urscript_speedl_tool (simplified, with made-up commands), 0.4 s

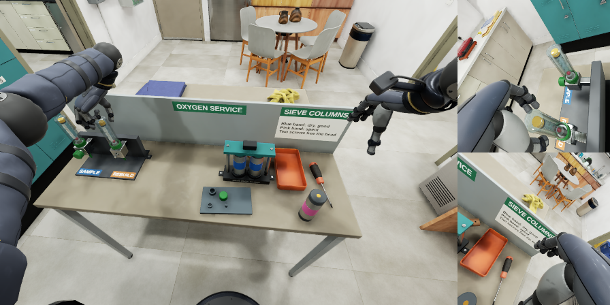R 325 312 350, 0 100 0, 8 0 100, 96, tips 15 -12 123, 21 106 124, 4 106 125, -13 107 122, -28 104 102. L -438 413 518, 0 100 0, 82 0 57, 44, tips 15 -17 124, 23 -76 125, 6 -76 125, -10 -40 66, -22 -39 59. Base. Camera 1515, 0 74 67, 100 0 0

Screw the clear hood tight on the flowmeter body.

right: speedl(in_tool([0.000, 0.000, 0.000, 0.00, 0.00, 0.00]), a=5)
right: rq_move(0)
right: set_thumb([0.000, 0.000, 0.000])
right: set_index([0.000, 0.000, 0.000])
right: set_middle([0.000, 0.000, 0.000])
right: set_ring([0.000, 0.000, 0.000])
right: set_little([0.000, 0.000, 0.000])
left: speedl(in_tool([0.001, -0.002, -0.002, 0.00, 0.00, 0.02]), a=5)
left: rq_move(173)
left: set_thumb([0.001, -0.017, 0.000])
left: set_index([0.000, 0.021, 0.000])
left: set_middle([0.000, 0.017, 0.000])
left: set_ring([0.000, 0.000, 0.000])
left: set_little([0.000, 0.000, 0.000])
set_base([0.000, 0.000, 0.000])
